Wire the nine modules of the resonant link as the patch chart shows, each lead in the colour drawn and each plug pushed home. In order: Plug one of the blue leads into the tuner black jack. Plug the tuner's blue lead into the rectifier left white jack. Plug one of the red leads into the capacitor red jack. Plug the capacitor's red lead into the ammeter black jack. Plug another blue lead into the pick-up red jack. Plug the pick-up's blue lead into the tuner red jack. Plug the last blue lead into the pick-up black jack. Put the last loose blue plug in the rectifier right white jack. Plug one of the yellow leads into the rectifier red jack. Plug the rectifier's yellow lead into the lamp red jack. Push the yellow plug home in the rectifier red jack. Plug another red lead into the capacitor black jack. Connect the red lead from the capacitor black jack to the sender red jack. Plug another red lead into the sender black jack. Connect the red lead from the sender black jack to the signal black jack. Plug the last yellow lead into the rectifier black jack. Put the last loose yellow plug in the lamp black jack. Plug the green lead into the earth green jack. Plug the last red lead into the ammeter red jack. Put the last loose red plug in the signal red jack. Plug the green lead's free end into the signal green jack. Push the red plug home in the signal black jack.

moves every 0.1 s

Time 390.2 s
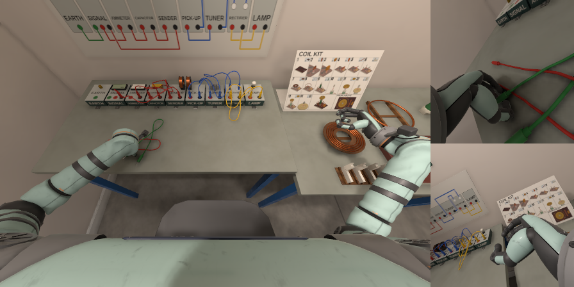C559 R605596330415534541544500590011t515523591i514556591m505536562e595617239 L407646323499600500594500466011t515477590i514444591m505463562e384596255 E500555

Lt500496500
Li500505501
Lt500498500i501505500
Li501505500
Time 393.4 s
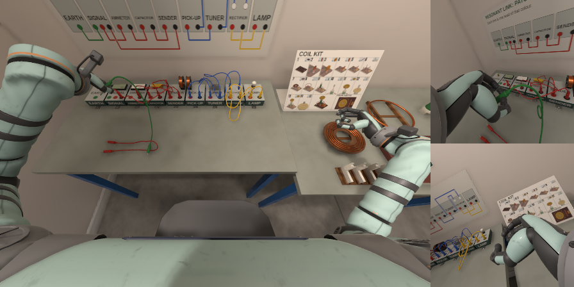C559 R605596330415534541544500590011t515523591i514556591m505536562e595617238 L421573345526587542576508436000t514469589i516453591m506462553e379576270 E500555

L504449505511506496500t504483490e500489510
L503449504512506496500e501489510
L503450503512506496500e503489511
L503450504511506496500e504489513
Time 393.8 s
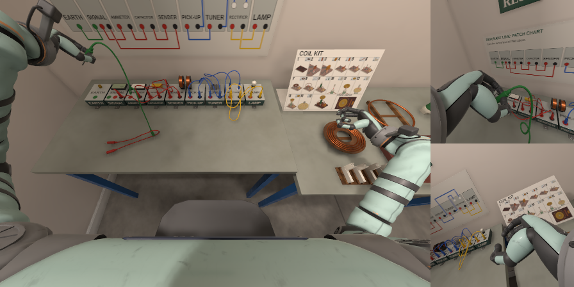C559 R605596330415534541544500590011t515523591i514556591m505536562e595617238 L423551348536577553571515431000t515469589i516453591m506462553e380570274 E500555

L503450504511506495500e505488514
L504450504511505495500e506489516
L503452504511505496500e508489517
L503457504510505497500e508490515
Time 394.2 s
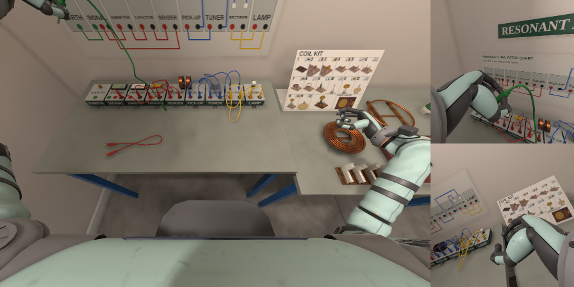C559 R605596330415534541544500590011t515523591i514556591m505536562e595617238 L425529351545565561566521428000t515469589i516453591m506462553e382564281 E500555

L502467502508504497500t504483491i505519484
L502478500505502498500
L501490500503501499500
L500496499
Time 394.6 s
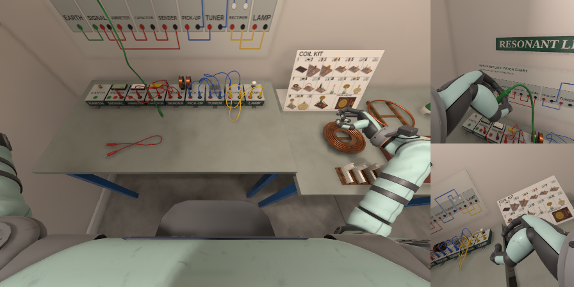C559 R605596330415534541544500590011t515523591i514556591m505536562e595617238 L426519352550559564563525427000t516470589i516453591m506462553e384561285 E500555

hold
hold
hold
hold
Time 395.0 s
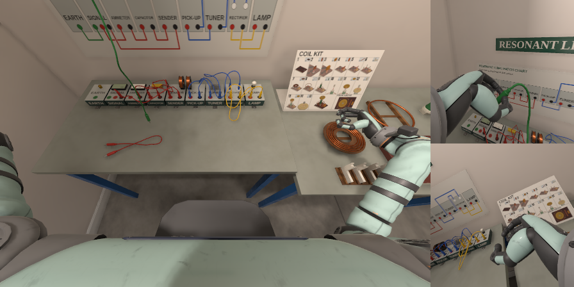C559 R605596330415534541544500590011t515523591i514556591m505536562e595617238 L426519352550559564564525427000t517470589i516453591m506462553e384562284 E500555

L500499498
hold
hold
hold
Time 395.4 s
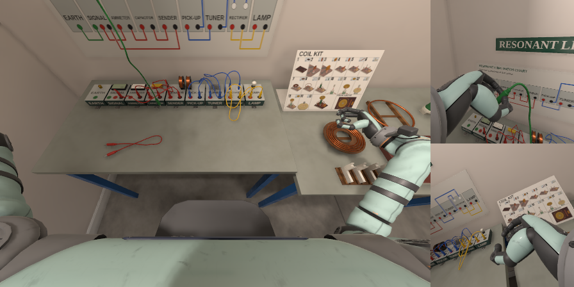C559 R605596330415534541544500590011t515523591i514556591m505536562e595617238 L426519352550559564564525427000t517470589i516453591m506462552e384562284 E500555

Lt501483491
hold
hold
hold
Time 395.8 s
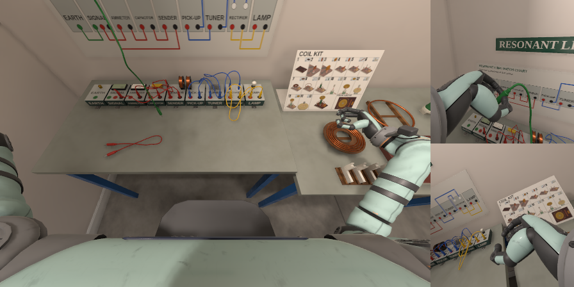C559 R605596330415534541544500590011t515523591i514556591m505536562e595617238 L426519352550559564564525427000t516470589i516453591m506462552e384562284 E500555

hold
hold
hold
hold
